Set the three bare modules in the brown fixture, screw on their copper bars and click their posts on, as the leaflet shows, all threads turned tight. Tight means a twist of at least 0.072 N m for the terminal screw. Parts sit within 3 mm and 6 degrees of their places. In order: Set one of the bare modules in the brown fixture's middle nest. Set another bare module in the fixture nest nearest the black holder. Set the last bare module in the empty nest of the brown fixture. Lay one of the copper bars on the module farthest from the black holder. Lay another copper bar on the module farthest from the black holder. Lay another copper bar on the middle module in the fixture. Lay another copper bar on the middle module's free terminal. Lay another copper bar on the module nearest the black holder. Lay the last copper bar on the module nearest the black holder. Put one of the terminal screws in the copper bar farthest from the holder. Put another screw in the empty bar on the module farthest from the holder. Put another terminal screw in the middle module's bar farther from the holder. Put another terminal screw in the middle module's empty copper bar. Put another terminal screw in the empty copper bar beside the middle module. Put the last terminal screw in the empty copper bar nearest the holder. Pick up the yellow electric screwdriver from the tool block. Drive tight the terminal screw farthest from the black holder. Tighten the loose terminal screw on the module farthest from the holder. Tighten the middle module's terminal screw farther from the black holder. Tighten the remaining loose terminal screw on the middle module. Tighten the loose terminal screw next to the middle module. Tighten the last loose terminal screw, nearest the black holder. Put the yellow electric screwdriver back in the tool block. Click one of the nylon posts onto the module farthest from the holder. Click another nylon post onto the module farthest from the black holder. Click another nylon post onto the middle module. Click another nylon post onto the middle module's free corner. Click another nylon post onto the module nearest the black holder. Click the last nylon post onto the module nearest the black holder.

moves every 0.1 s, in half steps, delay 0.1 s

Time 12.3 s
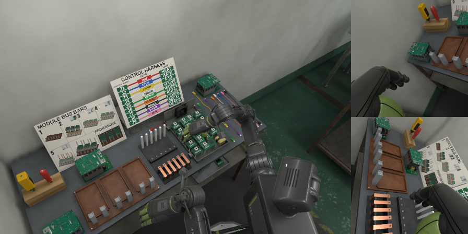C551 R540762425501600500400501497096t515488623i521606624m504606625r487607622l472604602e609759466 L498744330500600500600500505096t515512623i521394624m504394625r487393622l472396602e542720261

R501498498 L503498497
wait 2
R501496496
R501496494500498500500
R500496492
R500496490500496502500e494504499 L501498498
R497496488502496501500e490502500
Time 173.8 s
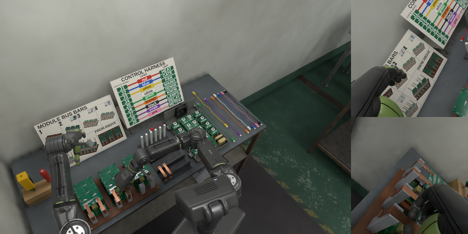C551 R454812383493600500422494438003t518533606i518558608m507545564r490543556l478541552e543767432 L412740396500600500508500400096t515522618i521385619m504385620r487384616l472387596e434717305

Rt499494500i499505500
Rt499493501i499508500m500499505r500499502l500499502
Rt499497500i499506500m500500506r500498506l501498506
Rm500500506r500499505
Rt500501500m499500506r500499503l500499503
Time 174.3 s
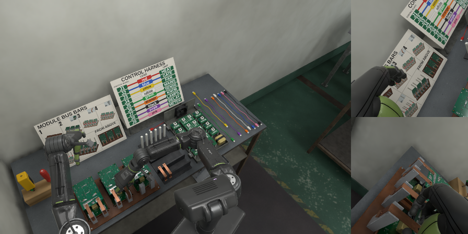C551 R454812383493600500421495439014t517526607i517566608m507544567r490542559l478540554e543768433 L412740396500600500508500400096t515522618i521385619m504385620r487384616l472387596e434717305

Rr500500502l500500502
Rr500500502l500500502
Rm500500502r500500502
Rr500500502l500500502
R501496498
R501484498r500500502
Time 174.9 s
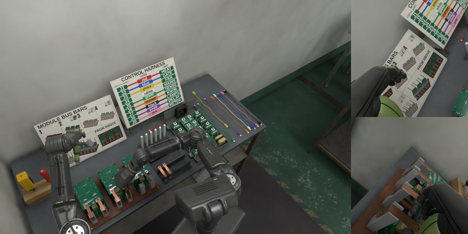C551 R454812383493600501421495439013t517527607i517567608m506544574r490541564l478539559e543767433 L412740396500600500508500400096t515522618i521385619m504385620r487384616l472387596e434717305

R504472499r500499501
R524468513498502500500r500499501
R550472529e552482520
R572482544498502500500e580486524
R587494553498502499500e598494522
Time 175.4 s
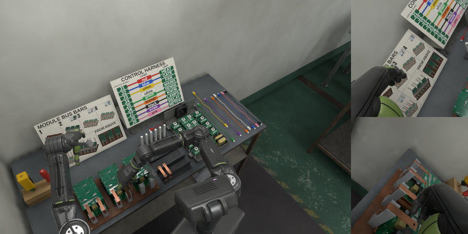C551 R461806388492600500421494439013t517527607i517567608m506544574r490540566l478539560e554764436 L412740396500600500508500400096t515522618i521385619m504385620r487384616l472387596e434717305

R594500558496502499500e608496515
R594500558496502499500
R592500558496502499500
R590502557498502499500
R592506558498504499500
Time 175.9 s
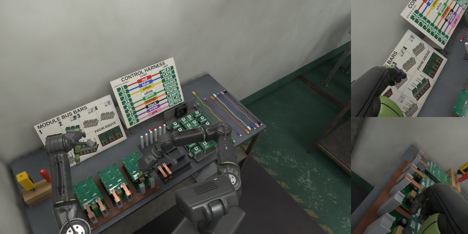C551 R486806404492600496419492442013t517527607i517567608m506544574r490540566l478539560e584762437 L412740396500600500508500400096t515522618i521385619m504385620r487384616l472387596e434717305

R588512557
R574530550
R555546542498500500500
R535544525
R519532510
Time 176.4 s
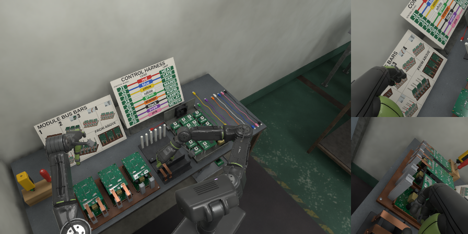C551 R504812416492600495418490443013t517527607i517567608m506544574r490540566l478539560e601760433 L412740396500600500508500400096t515522618i521385619m504385620r487384616l472387596e434717305

R506516499501500498500
hold
hold
hold
hold
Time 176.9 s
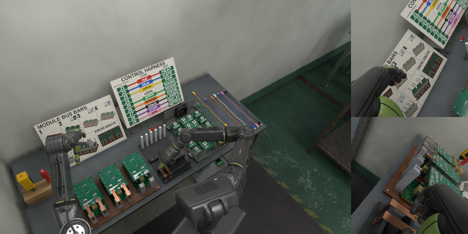C551 R507817418493600495418491443013t517527607i517567608m506544574r490540566l478539560e602760432 L412740397500600500508500400096t515522618i521385619m504385620r487384616l472387596e434717305

hold
R499496496
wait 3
R500506498
R502516500
R501520498
R500520498
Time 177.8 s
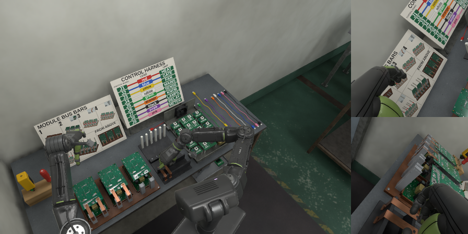C551 R507819418493600495418491443013t517527607i517567608m506544574r490540566l478539560e602761432 L412740396500600500508500400096t515522618i521385619m504385620r487384616l472387596e434717305

R500518498
R500514498
R501508496
hold
hold
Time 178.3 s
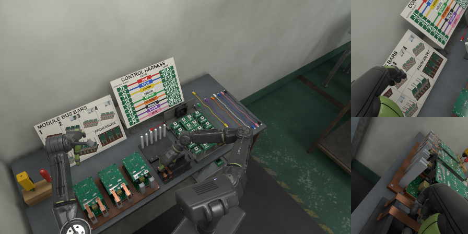C551 R507824418493600495418491443013t517527607i517567608m506544574r490540566l478539560e602762432 L412740396500600500508500400096t515522618i521385619m504385620r487384616l472387596e434717305

R500498498
Rt500505500i500495500
hold
hold
Ri500495500
Rt500501500i500495500
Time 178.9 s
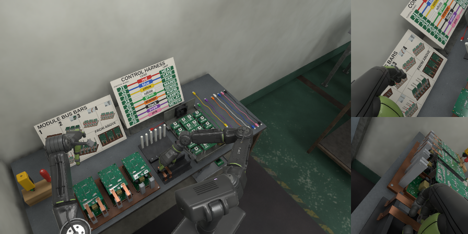C551 R506824418493600495418491443006t517532607i518562608m506544574r490540566l478539560e601762432 L412740397500600500508500400096t515522618i521385619m504385620r487384616l472387596e434717305

Rt500501500
Rt501503500i501495500
Rt500502500i500499500
Rt500501498i500497498m500500499l501500499
Rt501503497i501496497m500500497r500500497l501500497
hold
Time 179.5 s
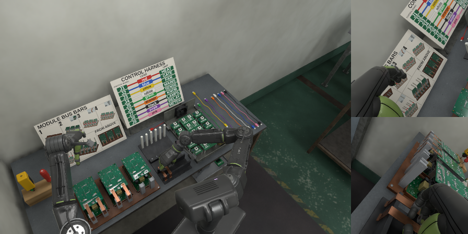C551 R506824418493600495418491443003t517533606i518558608m506544573r490540565l479539559e601762432 L412740396500600500508500400096t515522618i521385619m504385620r487384616l472387596e434717305

Rt500504499i501495498m500500497r500500497
Rm500500497r500500497l500500497
Rm500500497r500500497
Rm500500497
Rm500500497r500501497l500501498
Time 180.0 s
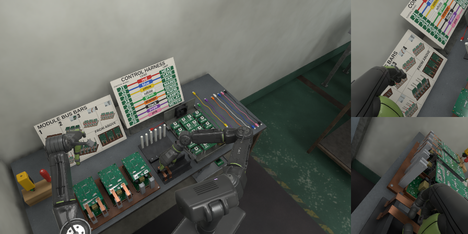C551 R506823418493600495418491443003t518533606i518558608m506544568r490540561l479539555e601762432 L412740396500600500508500400096t515522618i521385619m504385620r487384616l472387596e434717305

R501490498
R501482498m500500497
R499470496
R501460494m500501498r499501499l500501499
R501438494e502480501
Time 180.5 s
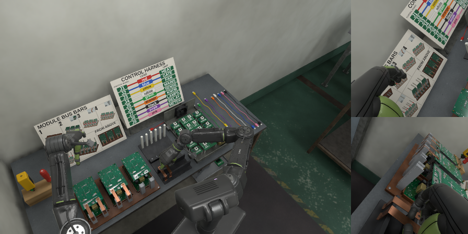C551 R507818418493600495418491443003t518533607i518558608m506544565r490541558l479540553e602761432 L412740397500600500508500400096t515522618i521385619m504385620r487384616l472387596e434717305

R495424489e501476504
R472436468
R446462447
R425482438
R419494437
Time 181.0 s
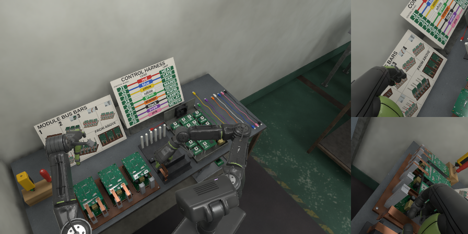C551 R499805410493600495418491443003t518533607i518558608m506545564r490542558l478541552e597759434 L412740396500600500508500400096t515522618i521385619m504385620r487384616l472387596e434717305

R417496437
R420496439
R425498444
R435500452
R453502466e444504497
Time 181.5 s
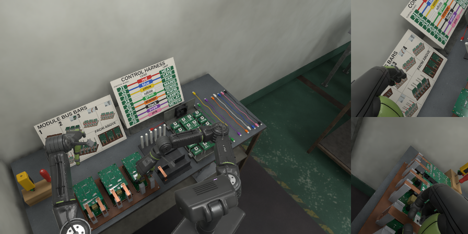C551 R477805395493600495418492443003t518533607i518558608m506545564r490542558l478541552e572764438 L412740396500600500508500400096t515522618i521385619m504385620r487384616l472387596e434717305

R471504480e467500498
R488502493
R499500496
hold
hold
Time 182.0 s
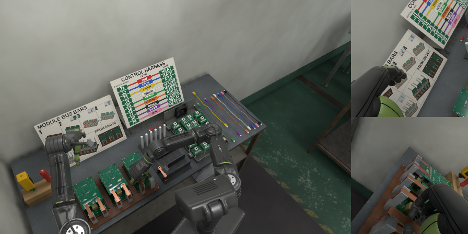C551 R471806391493600495418491443003t518533607i518558608m506545564r490542558l478541552e563764438 L412740396500600500508500400096t515522618i521385619m504385620r487384616l472387596e434717305

R500502502500498500500t500503499i501495497r500501500
R499508504500494498500m500499501
R498514507501492496500m500499502r500500501l501500501
R496514507501492496500
R498514507m500500502
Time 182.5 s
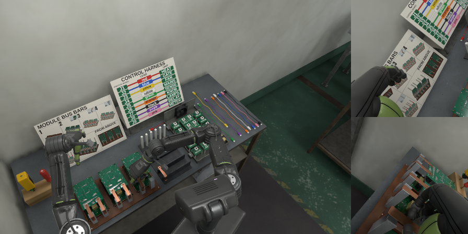C551 R471809393495600495421493440003t518533607i519558608m506544565r490542558l479541553e562765438 L412740396500600500508500400096t515522618i521385619m504385620r487384616l472387596e434717305

R499512504500498498500r500500501l500499501
R499510502
R498506500t500503498i501497498
Rt499501500i500499500l500501500
R500502500t500499500i500501500r500500499l500501499
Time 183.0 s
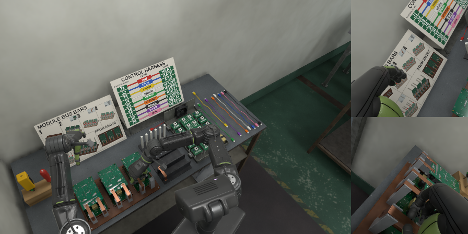C551 R470811394496600495421494438003t518533607i519558608m506544567r490542559l478540554e561766437 L412740396500600500508500400096t515522618i521385619m504385620r487384616l472387596e434717305

Rt499496501i499503500
Rt499494501i499506500
Rt499495500i499508500m500499503r500499503l501499502
Rm500499505r500499505l501498503
Rt500500499m500500506l500499502
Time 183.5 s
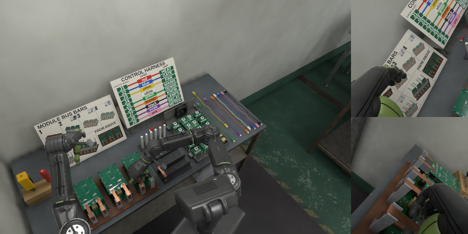C551 R470812394496600495421494439012t517527607i518564608m506543568r490541560l478541554e561767437 L412740397500600500508500400096t515522618i521385619m504385620r487384616l472387596e434717305

Rr500499504l500500502
Rr500500502l500500502
Rm500500501r500500502
Rm500500501l500500502
Rr500500501
R501496498
R501486498l501500501
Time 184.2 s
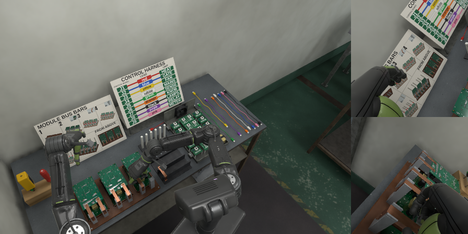C551 R470812394496600495421494439012t517528607i518566608m506544574r490540566l478540558e561767437 L412740396500600500508500400096t515522618i521385619m504385620r487384616l472387596e434717305

R504474499
R521470509
R542472523500502502500l500499501
R565482538501506504500
R583496548499506504500
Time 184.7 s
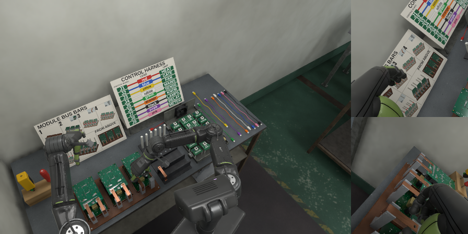C551 R474806397496600495421493439013t517528607i518566608m506544574r490540566l479539559e566764438 L412740396500600500508500400096t515522618i521385619m504385620r487384616l472387596e434717305

R589510553499504502500
R582518552500504502500e598484487
R566532546
R550544537500502500500
R532542521
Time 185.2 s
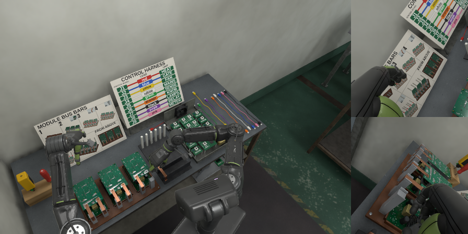C551 R496810410492600495419491443013t517528607i518566608m506544574r490540566l478539560e592761436 L412740397500600500508500400096t515522618i521385619m504385620r487384616l472387596e434717305

R516528506
R505512497
hold
hold
R500498498
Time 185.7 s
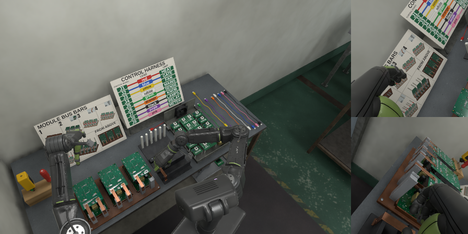C551 R500817413492600495418491443013t517528607i518566608m506544574r490540566l478539560e596762434 L412740396500600500508500400096t515522618i521385619m504385620r487384616l472387596e434717305

R500500498
R500508498
R500516498
R500520498
R500522498
R500520498
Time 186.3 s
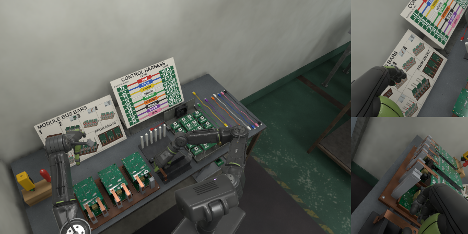C551 R500820413492600495418491443013t517528607i518566608m506544574r490540566l478539560e596763434 L412740397500600500508500400096t515522618i521385619m504385620r487384616l472387596e434717305

R499516496
R499508496
hold
hold
Rt500505500i500495500
hold
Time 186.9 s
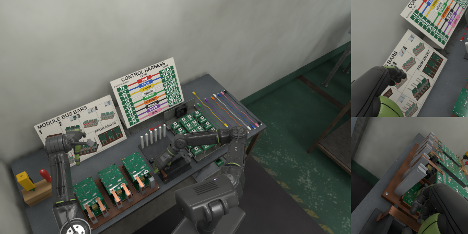C551 R500824413492600495418491443012t517528607i518566608m506544574r490540566l478539560e595765434 L412740396500600500508500400096t515522618i521385619m504385620r487384616l472387596e434717305

Ri500495500
Ri501495500
Rt500501500i501495500
Rt500501500i501495500
Rt500498499i500499499
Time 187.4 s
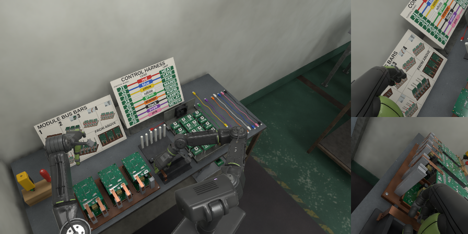C551 R500824413492600495418491443004t517533607i518559608m506544574r490540566l478539560e595765434 L412740396500600500508500400096t515522618i521385619m504385620r487384616l472387596e434717305

Rt500501498i500498498m500500499r500500499l501501499
Rt500503498i500497498m500500497r500500497l501500497
hold
Ri501496498m500500497r500500497l501500497
Rm500500497r500500497l501500497
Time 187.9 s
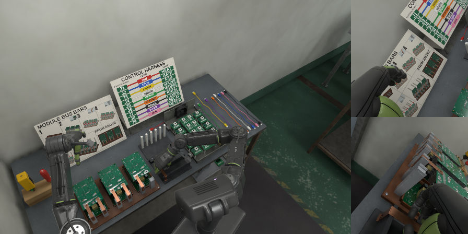C551 R500824413492600495418491443003t517533606i518559608m506544572r490540564l479539558e595765434 L412740396500600500508500400096t515522618i521385619m504385620r487384616l472387596e434717305

Rm500500497
Rm500500497r500500497l500500498
R501492498
R501482496m500500497r500501498l500501498
R499470496
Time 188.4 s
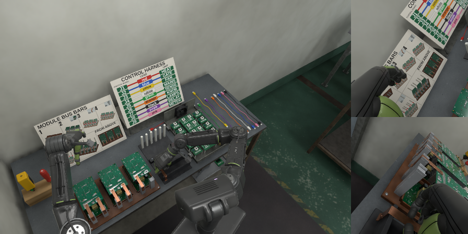C551 R500823413492600495418491443003t518534606i519558608m506544567r490540560l479539554e596764434 L412740397500600500508500400096t515522618i521385619m504385620r487384616l472387596e434717305

R499458496
R501438496m500501499r499501499l500501499
R498424490
R476436469
R451460448e445498517
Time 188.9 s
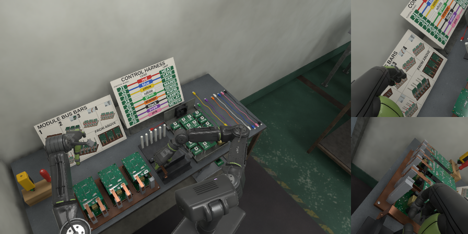C551 R499808412492600495418491443003t518534606i519558608m506545565r490541558l479541552e595761435 L412740396500600500508500400096t515522618i521385619m504385620r487384616l472387596e434717305

R435482442
R435494450
R453502466
R473504480
R489502488
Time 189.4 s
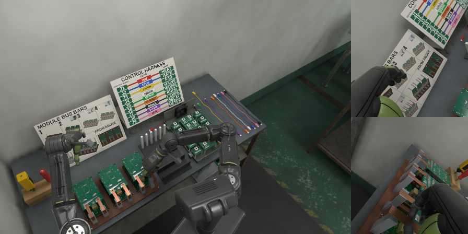C551 R485806401493600495418491443003t518534606i519558608m506545565r490541558l478541552e580763438 L412740396500600500508500400096t515522618i521385619m504385620r487384616l472387596e434717305

hold
hold
hold
R499504502502498500500r500501499
R497510505504496499500m500500501r500501500l500500501
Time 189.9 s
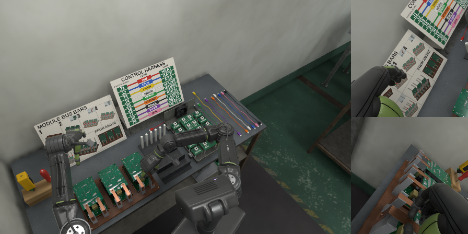C551 R484806400492600495418491443003t518534606i519558608m506545565r490541558l478541552e578763438 L412740396500600500508500400096t515522618i521385619m504385620r487384616l472387596e434717305

R495514505504496499500r500500501
R495516505504496499500m500499502
R497514505504498499500
R497512503r500500501
R498508500l501500501
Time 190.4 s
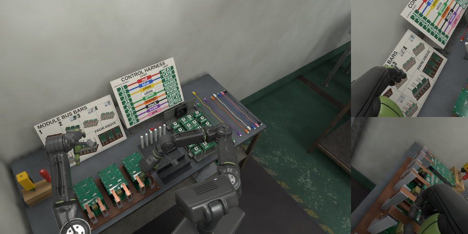C551 R482810402493600498420494440003t518534606i519558608m506544566r490542559l478541553e576765438 L412740396500600500508500400096t515522618i521385619m504385620r487384616l472387596e434717305

R498504500
R498502500t500501500i500499500l500499500
Rt500499500i500501500r500500499l500500499
Rt499496500i499503500
R500500500t499494501i499506500
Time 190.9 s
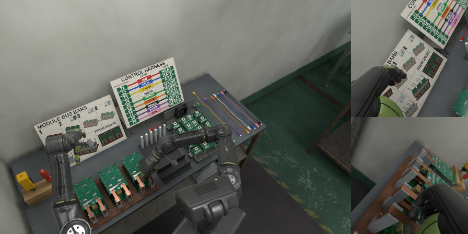C551 R482812402493600499420494440003t519533606i519559608m506544567r490542559l478541553e576765438 L412740396500600500508500400096t515522618i521385619m504385620r487384616l472387596e434717305

Rt499493502i499507500m500500503r500500502l500499502
Rt500497500m500500505r500500503l500499504
Rm500500506r500500504
Rt500501499r500500503l500500503
Rm500500503
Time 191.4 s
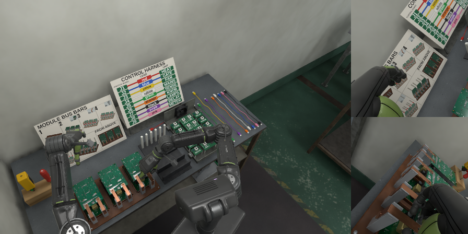C551 R482812402493600498420494440013t518527606i518566608m506544571r490541562l478540556e576765438 L412740396500600500508500400096t515522618i521385619m504385620r487384616l472387596e434717305

Rr500500502l501500502
hold
hold
R501486498r500499501l500499501
R502474500r500499501
R510468516499508502500t500503499i500497499m500500499r500499500
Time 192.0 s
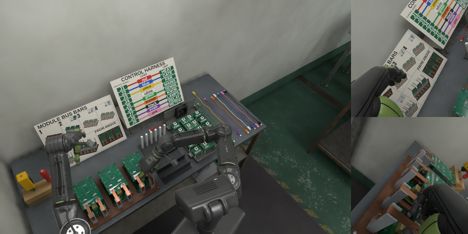C551 R482810402493600498420494440013t518527606i518566608m506544574r490541565l479539559e576765438 L412740396500600500508500400096t515522618i521385619m504385620r487384616l472387596e434717305

R521470536497518505500t500501500i499500500m499500500r500499501
R534480556496526507500t500502499i500498499m500500499r500499500
R541492568494530508500t500500501i500500501m500500501r500500501
R542498574494534508500t500501500i500498500m501500500r500501500
R543502576494536508500t500503499i501496499m500500498r500501498l501501498
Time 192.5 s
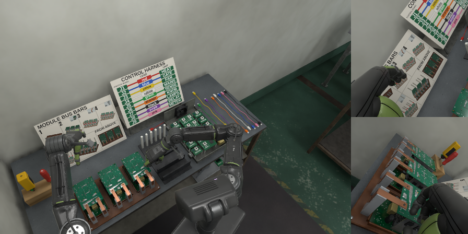C551 R489806416487599496410487459010t518529606i518565608m506543574r490540566l478539560e589762436 L412740396500600500508500400096t515522618i521385619m504385620r487384616l472387596e434717305

R547510575495534505500t500500501i500499500m500500501r500500501l501500500
R552518578497534505500r500500501
R553526578499534502500t500499501m500500502
R555530577500532500500
R557532577502532500500
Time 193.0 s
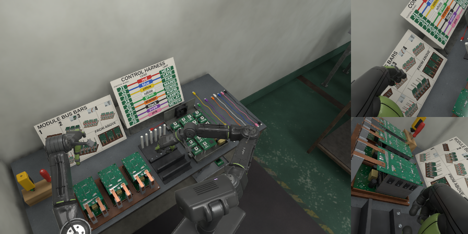C551 R504812440482598498402482493009t518530607i518564608m506543574r490540566l479539560e609757429 L412740396500600500508500400096t515522618i521385619m504385620r487384616l472387596e434717305

R555534575502532500500
R549534568500530500500
R543532558500526500500
R529528534502516500500
R513524511
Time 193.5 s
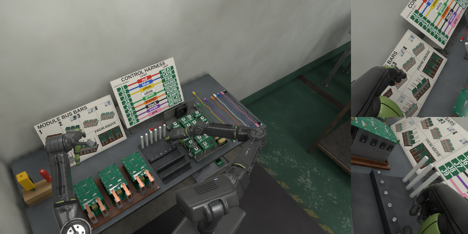C551 R516821457482598503403482517009t518530606i518564608m506543574r490540566l479539560e615755426 L412740397500600500508500400096t515522618i521385619m504385620r487384616l472387596e434717305

R504512499
hold
R499498496
hold
R500500498
R500508500
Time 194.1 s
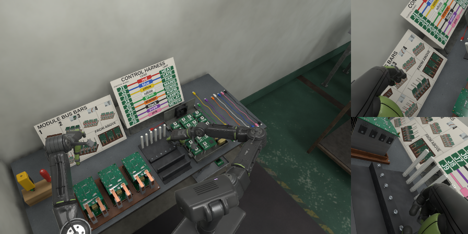C551 R517823457482598503403482517009t518530606i518564608m506543574r490540566l479539560e615755426 L412740396500600500508500400096t515522618i521385619m504385620r487384616l472387596e434717305

R500516500
R500520498500502500500
R500520498
R500518498500500500500
R500516498
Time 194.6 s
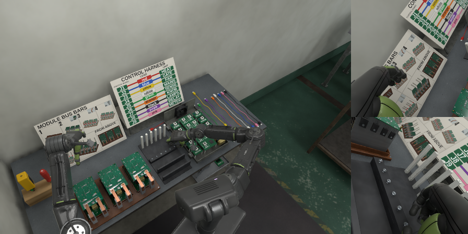C551 R516828458482598503403482518009t518530606i518564608m506543574r490540566l479539560e614757427 L412740397500600500508500400096t515522618i521385619m504385620r487384616l472387596e434717305

R500508498
Rt500499501
hold
Rt500498502
hold
R499498496t500497503
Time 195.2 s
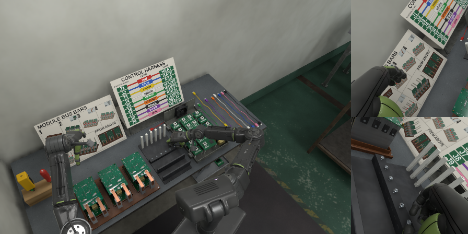C551 R517830458483598503403482518008t518531605i518564608m506543574r490540566l479539560e613757427 L412740396500600500508500400096t515522618i521385619m504385620r487384616l472387596e434717305

R501494496t500503502i501495500
Rt500504501
Ri501495500
Rt500503500i500495500
Ri500495500
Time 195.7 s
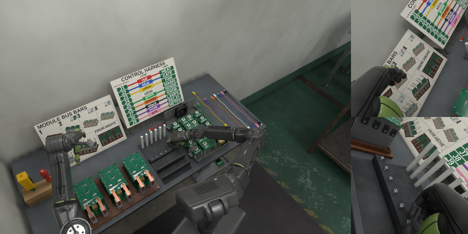C551 R517829458483598503403482518002t518534607i519559608m506543575r490540566l479539560e613757427 L412740397500600500508500400096t515522618i521385619m504385620r487384616l472387596e434717305

Rt500502500i500495500
Rt500500499i500499500
Rt500500498i500498498m500500499r500500499
Rt501502497i501497497m500500497r500500497l500500498
hold
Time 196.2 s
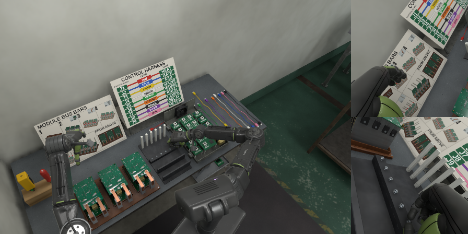C551 R517829458482598503403482518000t518535606i519555608m507543574r490540566l479539560e613757427 L412740396500600500508500400096t515522618i521385619m504385620r487384616l472387596e434717305

Rt500503499i500496499m500500497r500500497l501500497
Rm500500497r500500497
Rm500500497r500500497l501501497
Ri500498499r500500498l500500498
Rt500501499i500499499m500500501r500500501l500500501
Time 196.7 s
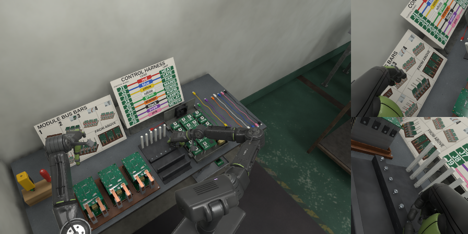C551 R516829458482598503403482518000t518535606i519554608m507543569r490540561l479539555e613757427 L412740396500600500508500400096t515522618i521385619m504385620r487384616l472387596e434717305

Rt500499500i500501500m500500502
Rt500496500i499503500
Rt500494500i499506500
Rt500494501i499509500m500500502r500500502l500500501
Rt500498500i499507500l500500502
